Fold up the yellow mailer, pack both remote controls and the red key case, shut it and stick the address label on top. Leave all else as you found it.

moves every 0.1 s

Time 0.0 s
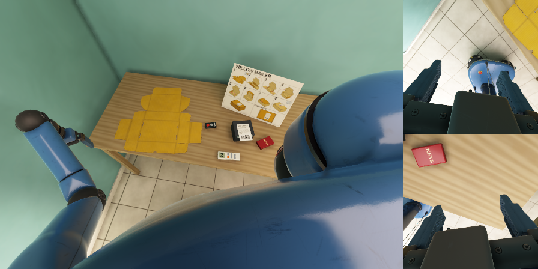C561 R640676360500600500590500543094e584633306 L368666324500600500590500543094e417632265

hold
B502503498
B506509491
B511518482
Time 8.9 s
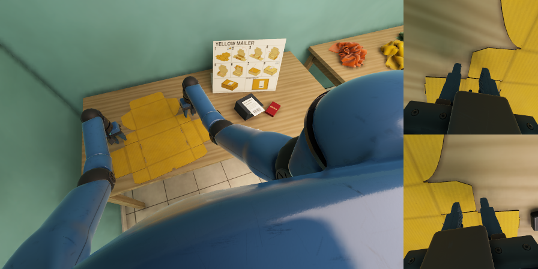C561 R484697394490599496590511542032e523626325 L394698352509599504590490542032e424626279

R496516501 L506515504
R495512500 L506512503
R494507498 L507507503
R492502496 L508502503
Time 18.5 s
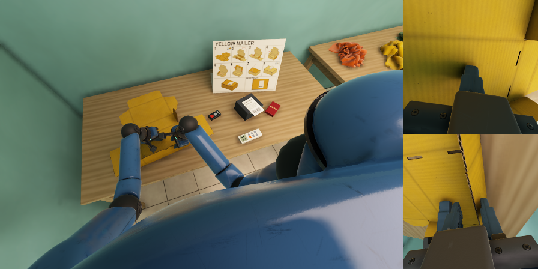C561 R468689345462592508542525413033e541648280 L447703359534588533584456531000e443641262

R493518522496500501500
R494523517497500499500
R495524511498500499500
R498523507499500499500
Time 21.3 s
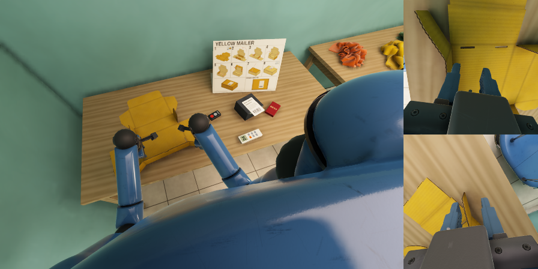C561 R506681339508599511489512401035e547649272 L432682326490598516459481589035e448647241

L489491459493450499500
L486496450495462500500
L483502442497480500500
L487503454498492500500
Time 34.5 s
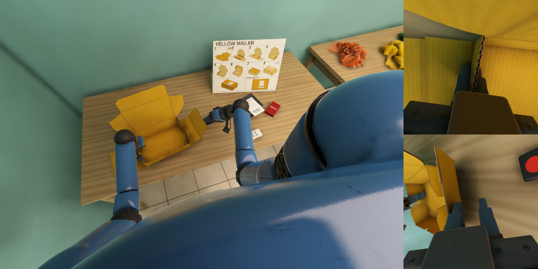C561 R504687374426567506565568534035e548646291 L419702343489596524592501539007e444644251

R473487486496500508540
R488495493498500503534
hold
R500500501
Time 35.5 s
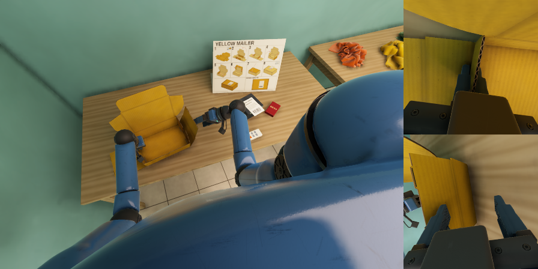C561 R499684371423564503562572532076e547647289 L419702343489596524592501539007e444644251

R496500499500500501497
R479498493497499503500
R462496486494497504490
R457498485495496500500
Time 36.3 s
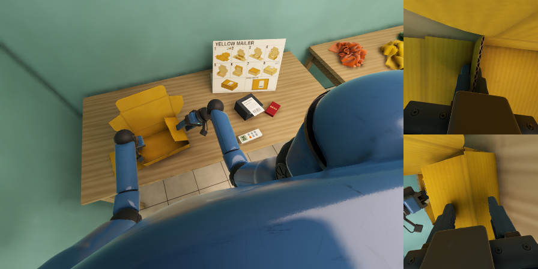C561 R476685363430572494566567535056e541646291 L418702343488596524592501539007e444644251

R489511498514502477492
R493513501519504476500
R496517504522504477495
R497524506522503480500 L501504499497502502500
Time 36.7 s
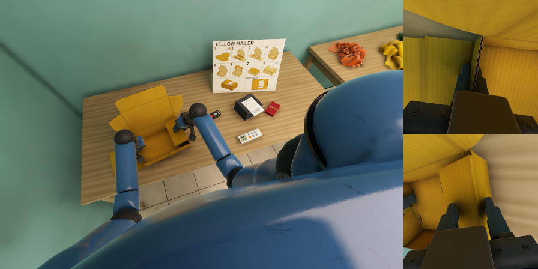C560 R472687364458589518584531545045e538647287 L418703344488596524592501540007e443644253

R497532508521503483497
R498541510518503486500
R498505506499500500500 L498504506499500500500
hold
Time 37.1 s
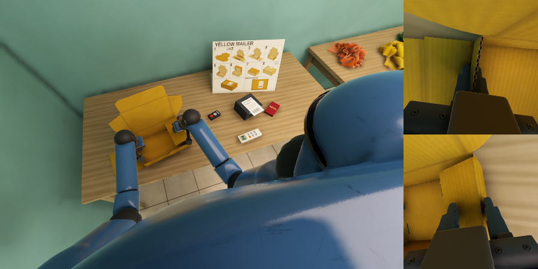C560 R472686365464588530586519547044e539648284 L418703344489596525592500540007e443644253

hold
hold
hold
hold
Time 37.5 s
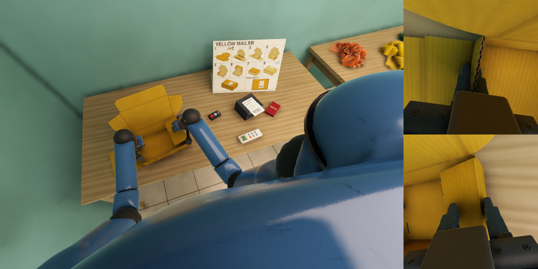C561 R472686365464588531586518548043e539647284 L418702344489596525591500541007e443644253

hold
hold
hold
hold
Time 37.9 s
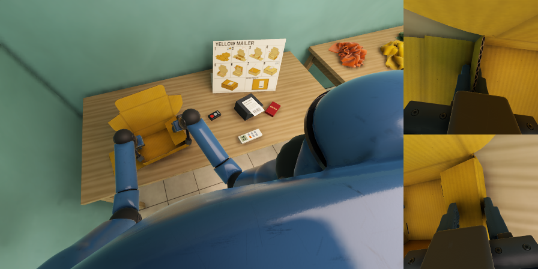C561 R472686365465588531586518548043e539647283 L418703344489596525591500541007e444644252

R501505501
R501508501500501499500
R500511501500501498500
R500514502500501498500
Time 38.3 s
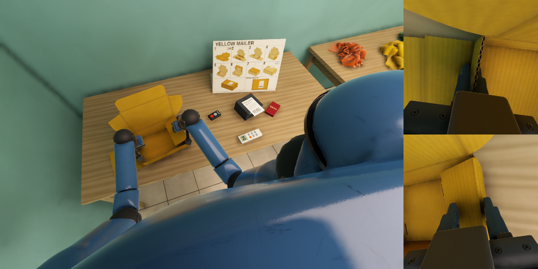C561 R472687365466588532587517547043e539647283 L417703344489596525591500541007e443644253

R500516502501501497500
R500519502
R500522502501501496500
R500525502
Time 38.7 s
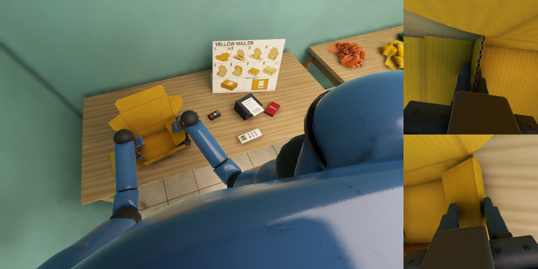C560 R471687366467588534587514547043e538647284 L417703345489596525591500541007e443644254

R500527502500501495500
R500530502500501495500
R500533503501501494500
R500536503503502493500
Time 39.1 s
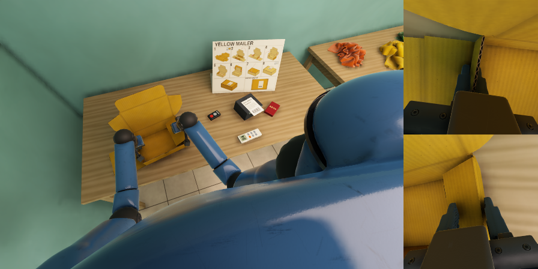C560 R471688367468587537587512547044e538648284 L417703345489596525591500541007e443644254

R498503504499500500500 L499503504499500500500
R499502504
L498503503
hold
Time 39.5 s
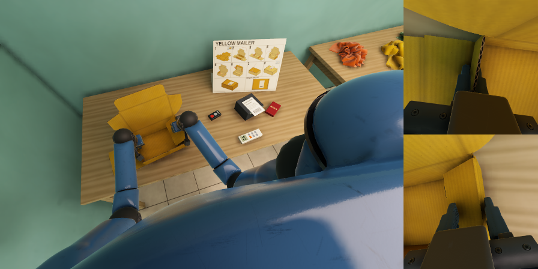C561 R471688365467588535587514547044e539647282 L417702344489596525591500542007e443644252

hold
hold
hold
hold
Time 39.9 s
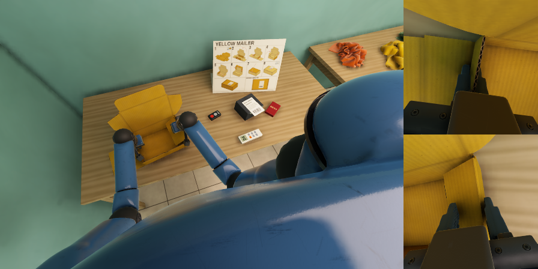C561 R471688366468588536587513547044e539647283 L417703345489596525591500541006e443644253

hold
hold
hold
hold
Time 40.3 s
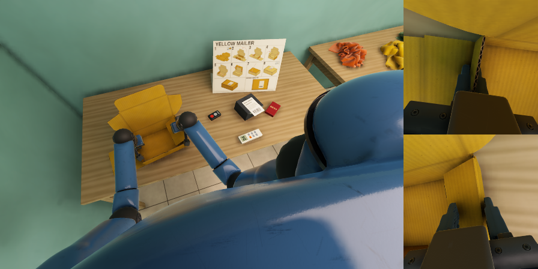C561 R471688366468588536587512547044e539647283 L417703345489596525591500541006e443644253

R503501501494501510503
R504499502490501519500
R504499502492501514500
R502501502497500504497
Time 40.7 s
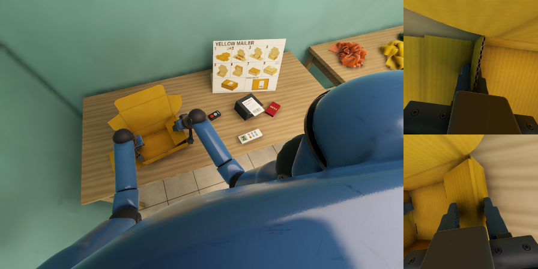C561 R472687366453584528584532544043e541648282 L417703344489596525591500541006e443644252

R501503501502500496500
R502505501505500492490
R503506501506500489500
R503506502506500488493
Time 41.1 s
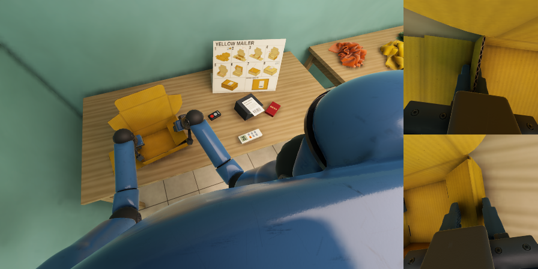C561 R472688367461586533586521546037e540648282 L417703345489596525591500541006e443644253

R503508502505500488496
R503510502505501489497
R503511502503501492500
R503511502
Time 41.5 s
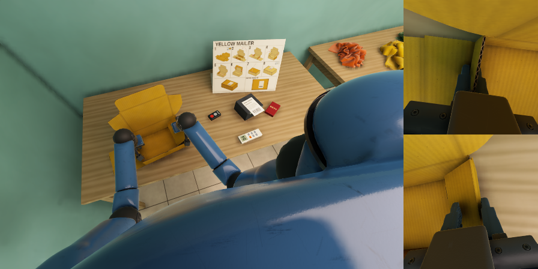C560 R472688367472588540588507547034e539647283 L417703345489596525591500541006e443644254

R503511502500500498496
R503511502500500498509
R503511502499500498490
hold
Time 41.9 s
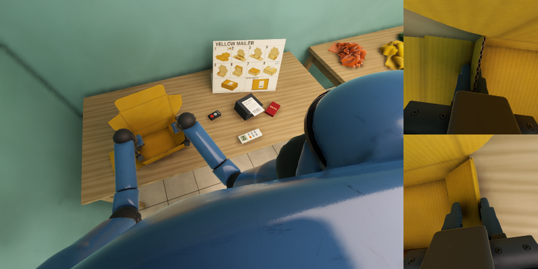C561 R472688367473588539588506547033e538647283 L417703345489596525591500541006e443644253

hold
hold
hold
hold
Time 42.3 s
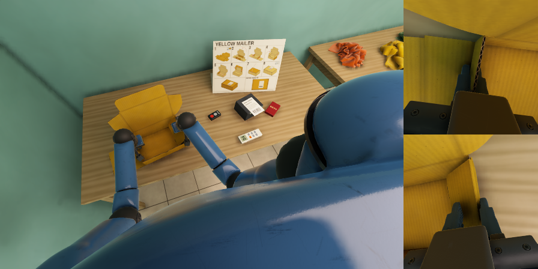C561 R472688367473588539588506547031e538647283 L417703345489596525591500541006e443644253

R503510501500500498503
hold
R502510501499500499500
hold
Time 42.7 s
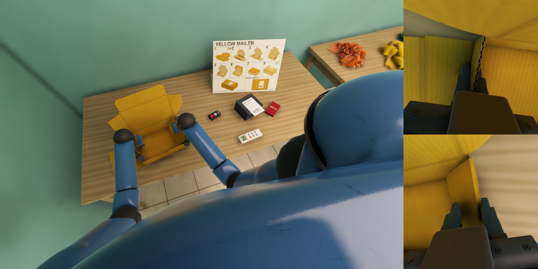C561 R472689367473588539588506547035e539647283 L417703345489596525591500541006e443644253

hold
R504506502500501499497
hold
R503506502500500498500
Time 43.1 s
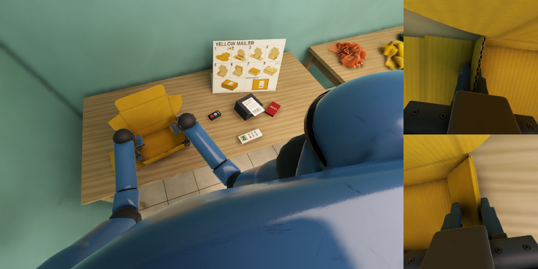C561 R472689367473588539588507546034e539647283 L417703345489596525591500541006e443644253

hold
hold
hold
L500501500499500500511
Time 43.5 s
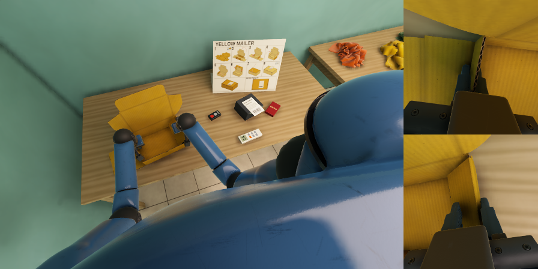C561 R472689367473588539588506547033e539647283 L417703345489596525591500541006e443644253

L500499500499500500516
hold
hold
hold
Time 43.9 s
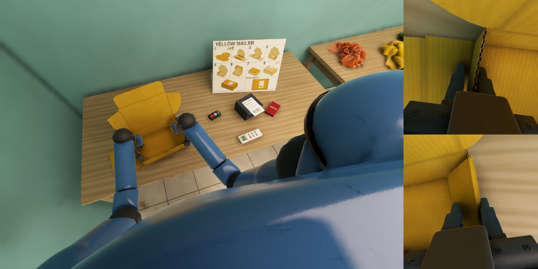C561 R473689367473588539588506547033e539647283 L417702344489596524591500541022e443644253

L500497501
L499483502
L499467502
L500457498495497498500
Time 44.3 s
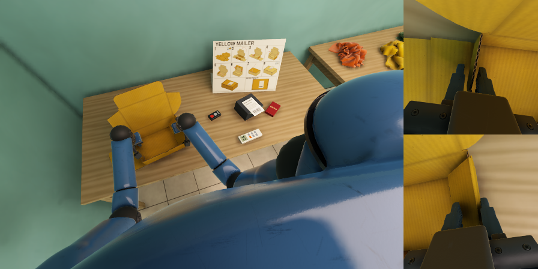C561 R473689367473588539588506547033e539647283 L417694345489596524591500541022e443644253

L501457493489494495478
L502472490488496495500
L502491494493499497500
hold
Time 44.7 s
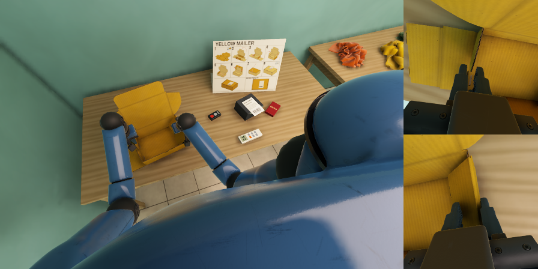C561 R473689367473588539588506547033e539647283 L418682341494599511589501546007e441641259

hold
R500500501500500500500
hold
L500500500
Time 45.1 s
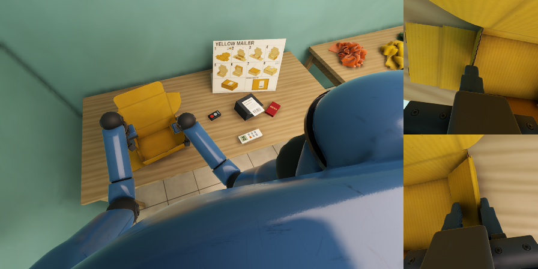C561 R472689367473588539588506547033e538647282 L418682341494599511589500546000e441641259

hold
hold
hold
hold
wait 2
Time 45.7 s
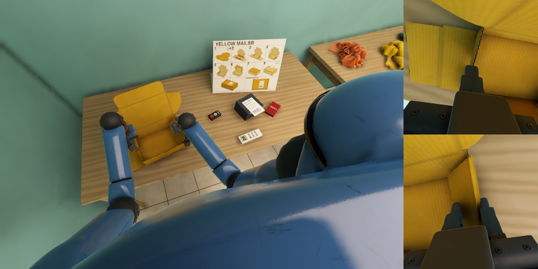C561 R473689367473588539588506547033e539647282 L418682341494599511589500546000e441641259

hold
L503498497497520501540
L505496494494541501540
L505496494494549501540
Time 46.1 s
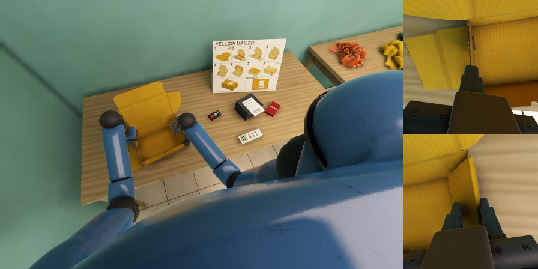C561 R473689367473588539588506547033e539647282 L419681339496600507600503507000e441641260

L504498494494551500540
L503500495494553500540
L502502496495552499540
L502504497497551499527
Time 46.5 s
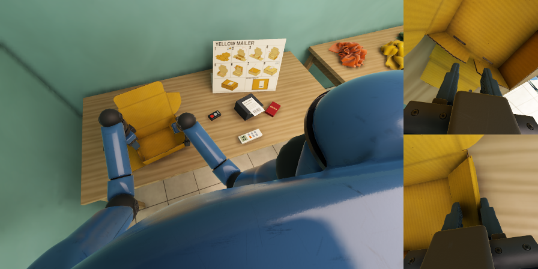C561 R473689367473588539588506547033e539647282 L420682337500600500575500434045e441640262

L501505498499547500500
L501508498500529501500
L501509499500510500500
L500509500
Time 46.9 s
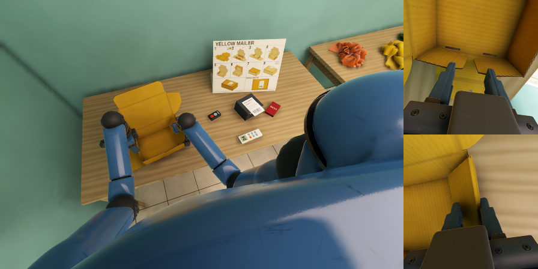C561 R473689367473588539588506547033e538647283 L421685337500600500546500411050e441641261

L499507500
L500505500
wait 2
L500506499
R500501500 L500508499
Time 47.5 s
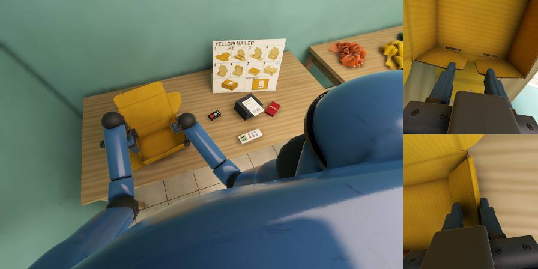C561 R472689367473588539588506547032e538647283 L420686337500600501546501411050e441641261

R501502500501500499500 L500509499
R501503501503500498497 L500510499
R501504501502500497500 L500510499
R501505501501500497495
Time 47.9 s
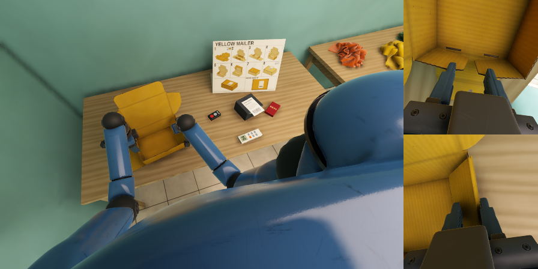C561 R472690368475587542588503547031e538648283 L420686338500600501546501411049e440641262

R502506501501500497500
R502507501
R502508501500501498500
R502509501500501498496
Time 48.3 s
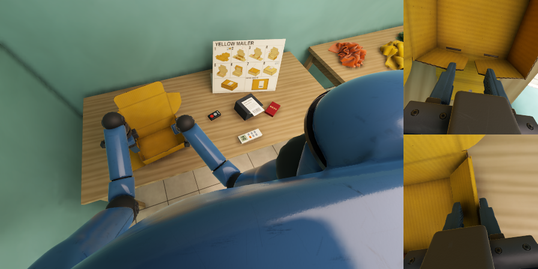C560 R473690368476587543588501547029e538648283 L420686338500600501546501411049e440641262

hold
hold
R500503501496500502510
R499498500492500507512
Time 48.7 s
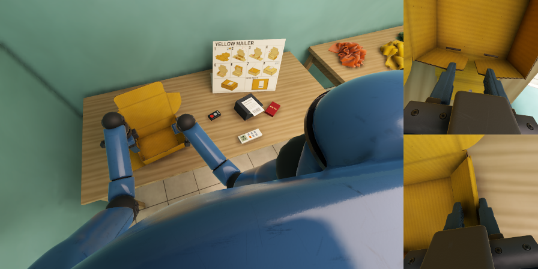C561 R473690368473588540588505547028e538647283 L420686338500600501546501411049e440641262

R498495500491501512500
R497493500491501516519
R497494500492500516500
R498495501493500513500
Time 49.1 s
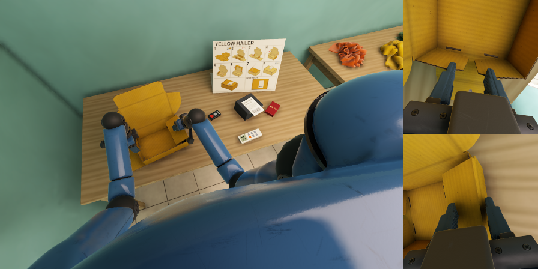C561 R472687367454584529584531545047e540648283 L420686338500600501546501411049e440641262

R498497501496500508500
hold
hold
hold
L500510499499500499494
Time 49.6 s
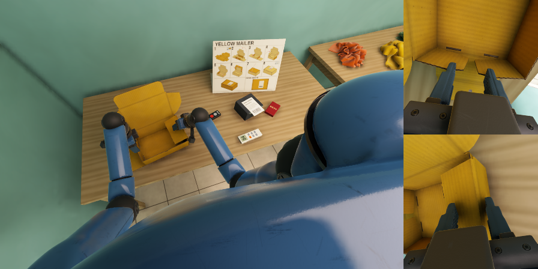C561 R472686367450582527583536544047e541648283 L420686338500600501547501411049e440641261

hold
hold
L500509499498499500500
L500508499498499500495
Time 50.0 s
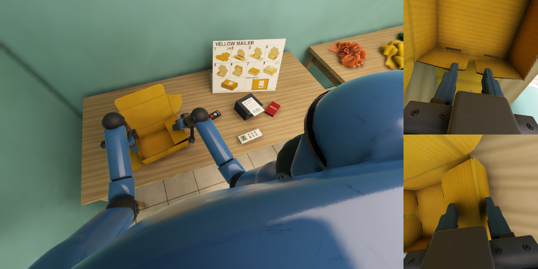C561 R472686367450582527583536544047e541648283 L420686338499600501547501412042e440641261

hold
L500507499499500499494
L500508499
hold
hold
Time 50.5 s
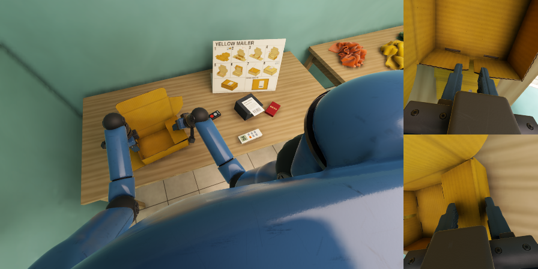C561 R472686367450582527583536544047e541648282 L420687337500600501547501412029e440641261

hold
hold
R499506500501500497496
R499511499502499493500
R499513499503499491500
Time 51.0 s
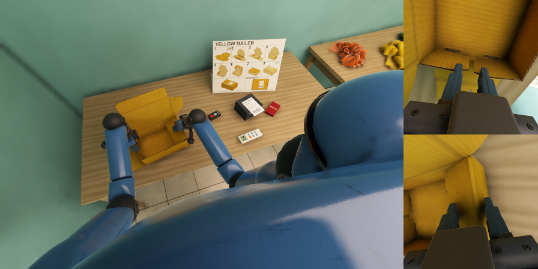C561 R472689366456585529584529545043e541648283 L420687337500600501547501412029e440641261

R499513500505500491497
R498513501506500491500
R498513502506500491500
R498512503507500491500
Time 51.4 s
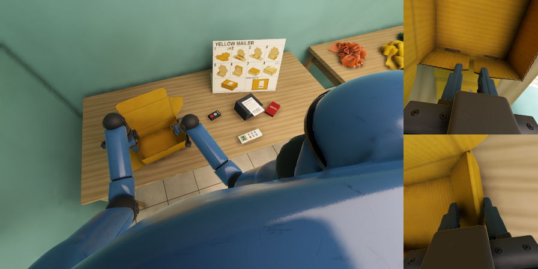C561 R471694367467587537587513547041e539648282 L420687338500600501547501412029e440641261

R498512503507501492500
R498512504506501494500
R499511504505500495477
R504506505504500497500
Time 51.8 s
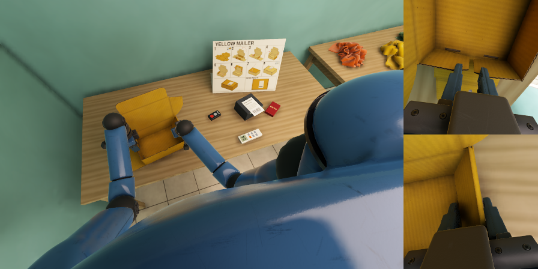C561 R471698368476586545588500547041e538648282 L420687338500600501547501411029e441641261

R508500506501500499490
R508497505500500500466
R504497504
R502499502
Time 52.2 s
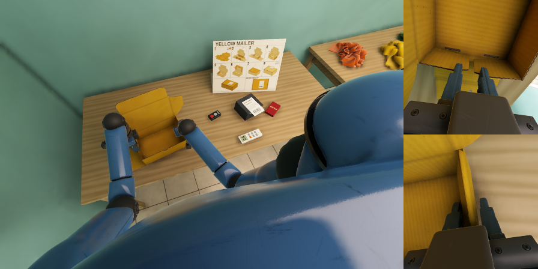C561 R474697369475586545588500548024e539648281 L420687338500600501547501411029e441641261

hold
hold
R499501500500500499493
R498500500500500500493
